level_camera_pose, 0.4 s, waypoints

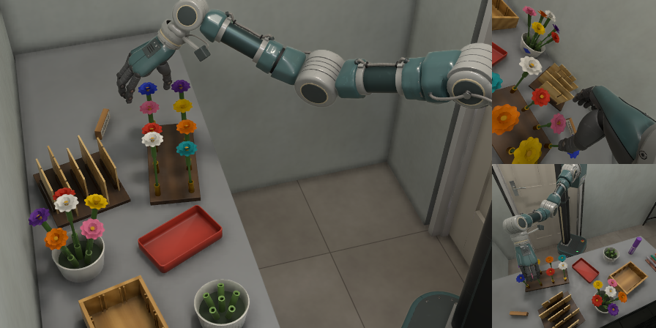R -233 1107 1355, -13 98 13, -87 -5 -49, 83, tips 15 -2 124, 21 96 126, 4 96 125, -12 96 122, -27 94 107. Base. Camera 1318, 0 71 71, 100 0 0
R442777589487598513413495451083t500500500i500500500m500500500r500500500l500500500 B500500500

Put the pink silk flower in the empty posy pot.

R442787590487598513413495452060t500513500i500489500m500487500r500487500l500485502
